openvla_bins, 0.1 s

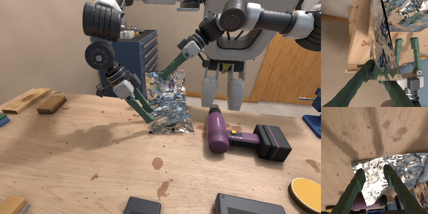R -43 26 572, 50 69 51, -7 -56 83, 40. L 12 -127 632, -72 67 20, 5 32 -94, 1. Camera 391, -1 -83 -56

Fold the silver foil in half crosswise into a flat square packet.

127 122 136 128 128 128 82 128 126 135 117 128 128 1
